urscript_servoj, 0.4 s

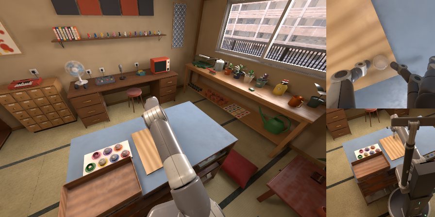R joints -13 65 -23 57 4 71 -13, 785 24 49, 1 -1 -100, 97 -26 2, 54, tips 0 -39 176, 30 125 157, 0 37 178, -30 124 157. Torso joints 790. Base. Camera 24 135 853, 77 -20 -61, -25 -97 0
servoj([-0.2242, 1.1422, -0.3961, 1.0015, 0.0641, 1.2357, -0.2323])
rq_move(165)
set_thumb([0.000, -0.039, 0.176])
set_index([0.030, 0.125, 0.157])
set_middle([0.000, 0.037, 0.178])
set_ring([-0.030, 0.124, 0.157])
set_torso([0.790])
set_base([0.000, 0.000, 0.0000])

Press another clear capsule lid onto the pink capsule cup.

servoj([-0.2219, 1.1532, -0.3912, 1.0015, 0.0725, 1.2164, -0.2270])
rq_move(164)
set_ring([-0.030, 0.124, 0.158])
